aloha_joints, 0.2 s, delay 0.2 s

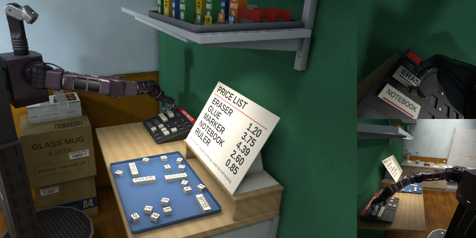R joints 76 32 -91 54 49 -46 62, 700 -251 85, 12 2 -99, 94 -33 11, 21, tips 13 22 104, 20 56 106, 5 56 105, -8 36 47, -18 35 43. Torso joints 693. Base. Camera -353 -1512 758, 61 68 -40, 75 -66 1
[1.324, 0.565, -1.585, 0.946, 0.851, -0.797, 1.082, 0.27, 0.013, 0.022, 0.104, 0.020, 0.056, 0.106, 0.005, 0.056, 0.105, -0.008, 0.036, 0.047, -0.018, 0.035, 0.043, 0.693, 0.000, 0.000, 0.000]

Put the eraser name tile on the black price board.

[1.311, 0.552, -1.584, 0.907, 0.860, -0.777, 1.057, 0.08, 0.014, 0.036, 0.101, 0.019, 0.048, 0.104, 0.005, 0.051, 0.103, -0.008, 0.036, 0.047, -0.018, 0.035, 0.043, 0.693, 0.000, 0.000, 0.000]
